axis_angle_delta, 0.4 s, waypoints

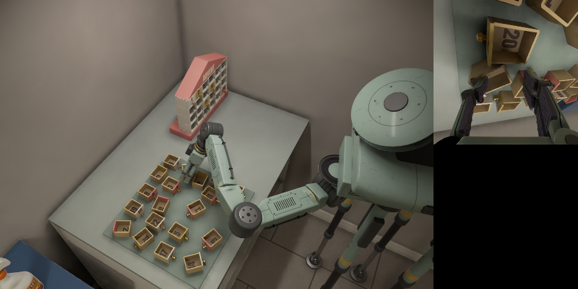R 786 -9 58, 39 23 -89, -5 97 23, 64. Base. Camera 431 787 1255, 18 -62 -76, -97 -26 -1

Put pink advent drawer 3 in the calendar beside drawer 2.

position: 0.1 1.4 3.2; rotation: -0.56 -0.49 -0.67 3.1
base: 0.0 0.0 0.0
